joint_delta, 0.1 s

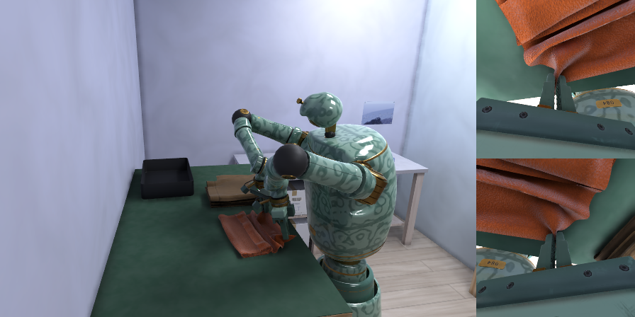R joints 127 24 -120 132 -98 78 -138, 328 -113 45, -16 -11 -98, 55 -84 0, 4. L joints 130 19 -122 133 -92 72 -129, 308 102 45, -19 11 -97, -47 -88 -1, 6. Torso joints 207. Base. Camera 685 1132 677, -18 -94 -30, -98 18 1

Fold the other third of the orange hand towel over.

R537520526504529526496499 L540528525506528528485499 B500500500
